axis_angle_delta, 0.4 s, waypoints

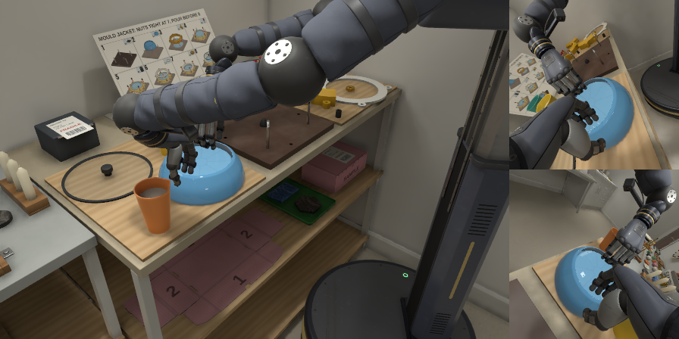R 531 -6 877, 0 0 -100, 22 98 0, 33, tips 15 22 124, 21 70 126, 4 71 126, -12 72 122, -28 74 109. L 567 153 876, 0 0 -100, 22 98 0, 34, tips 15 -23 125, 21 -71 125, 4 -72 125, -12 -72 122, -28 -74 109. Base. Camera 291 866 1396, 13 -82 -56, -99 -15 -1

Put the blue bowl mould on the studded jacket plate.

right position: 0.0 0.0 0.0; gripper: 1.8; thumb: 0.0 0.7 0.0; index: 0.0 -0.9 -0.1; middle: 0.0 -0.8 -0.1; ring: 0.0 -0.8 0.0; little: 0.0 -0.8 0.0
left position: 0.0 0.0 0.0; gripper: 2.1; thumb: 0.0 -0.8 0.0; index: 0.0 0.8 0.0; middle: 0.0 0.6 0.0; ring: 0.0 0.8 0.0; little: 0.0 0.8 0.0
base: 0.0 0.0 0.0
